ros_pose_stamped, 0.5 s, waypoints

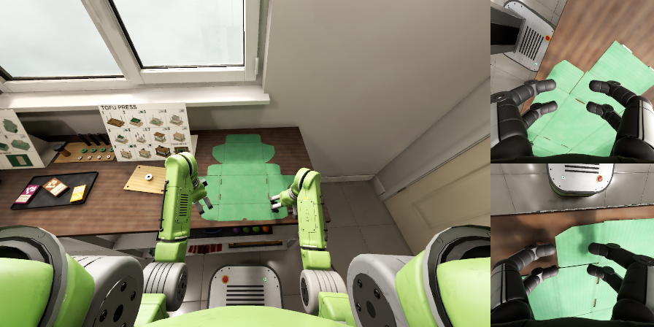R 397 -169 11, 0 17 -98, -2 98 17, 43, tips 18 -29 131, 18 30 130, -18 30 130, -18 -29 130. L 396 181 85, -4 -6 -100, 84 53 -6, 44, tips 18 30 131, 18 -30 130, -18 -30 130, -18 30 130. Base. Head 0 54. Camera 105 0 766, 59 0 -81, 0 -100 0
right_pose: {position: {x: 0.3967, y: -0.1691, z: 0.0111}, orientation: {x: 0.009, y: -0.996, z: -0.088, w: 0.000}}
right_gripper: {position: 0.0431}
right_thumb: {thumb_x: 0.0184, thumb_y: -0.0294, thumb_z: 0.1307}
right_index: {index_x: 0.0184, index_y: 0.0297, index_z: 0.1302}
right_middle: {middle_x: -0.0184, middle_y: 0.0297, middle_z: 0.1302}
right_ring: {ring_x: -0.0184, ring_y: -0.0291, ring_z: 0.1302}
left_pose: {position: {x: 0.3962, y: 0.1805, z: 0.0850}, orientation: {x: -0.482, y: -0.876, z: 0.036, w: 0.000}}
left_gripper: {position: 0.0439}
left_thumb: {thumb_x: 0.0184, thumb_y: 0.0300, thumb_z: 0.1307}
left_index: {index_x: 0.0184, index_y: -0.0299, index_z: 0.1304}
left_middle: {middle_x: -0.0184, middle_y: -0.0298, middle_z: 0.1304}
left_ring: {ring_x: -0.0184, ring_y: 0.0299, ring_z: 0.1304}
base: {forward: 0.0000, left: 0.0000, turn_left: 0.000}
head: {pan: -0.001, tilt: 0.943}

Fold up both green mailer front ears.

right_pose: {position: {x: 0.3965, y: -0.1690, z: 0.0111}, orientation: {x: 0.009, y: -0.996, z: -0.087, w: 0.000}}
right_gripper: {position: 0.0436}
right_thumb: {thumb_x: 0.0184, thumb_y: -0.0300, thumb_z: 0.1301}
right_index: {index_x: 0.0184, index_y: 0.0300, index_z: 0.1302}
right_middle: {middle_x: -0.0184, middle_y: 0.0300, middle_z: 0.1302}
right_ring: {ring_x: -0.0184, ring_y: -0.0291, ring_z: 0.1305}
left_pose: {position: {x: 0.3938, y: 0.1801, z: 0.0738}, orientation: {x: -0.312, y: -0.949, z: 0.055, w: 0.002}}
left_gripper: {position: 0.0437}
left_thumb: {thumb_x: 0.0184, thumb_y: 0.0293, thumb_z: 0.1304}
left_index: {index_x: 0.0184, index_y: -0.0292, index_z: 0.1310}
left_middle: {middle_x: -0.0184, middle_y: -0.0292, middle_z: 0.1310}
left_ring: {ring_x: -0.0184, ring_y: 0.0292, ring_z: 0.1309}
